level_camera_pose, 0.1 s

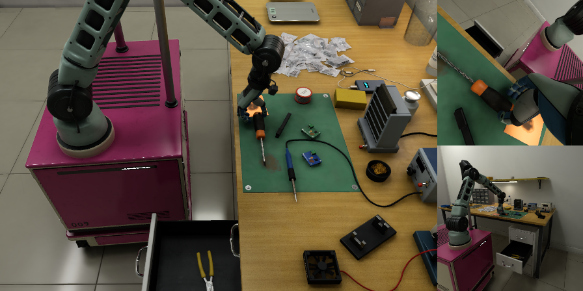R 114 758 817, 42 91 2, -91 42 -2, 36, tips 13 17 104, 18 65 105, 4 67 105, -10 66 102, -23 68 92. Camera 1543, 0 74 68, 100 0 0
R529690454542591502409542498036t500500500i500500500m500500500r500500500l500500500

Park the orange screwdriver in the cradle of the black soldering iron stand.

R530693454542591502409542498027t500509499i500494500m500496500l500498500
